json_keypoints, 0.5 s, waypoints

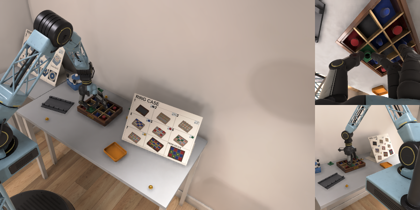R 650 29 866, -1 -10 -99, 73 -68 6, 17, tips 0 -21 176, 30 94 176, 0 20 178, -30 96 176. Camera -209 -905 1987, 67 35 -65, 54 -83 11
{"arm": {"points": [651.5, 41.8, 985.5, 636.3, 42.1, 865.1, 663.3, 16.8, 867.3], "thumb": [0.0, -20.8, 175.5], "index": [30.3, 94.4, 176.2], "middle": [0.0, 19.6, 177.7], "ring": [-30.3, 95.6, 175.8]}}

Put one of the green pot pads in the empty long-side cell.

{"arm": {"points": [639.4, 28.3, 977.4, 638.3, 33.1, 856.9, 654.7, 17.6, 858.3], "thumb": [0.0, -12.5, 172.7], "index": [30.3, 94.2, 176.2], "middle": [0.0, 6.6, 173.6], "ring": [-30.3, 94.6, 176.1]}}
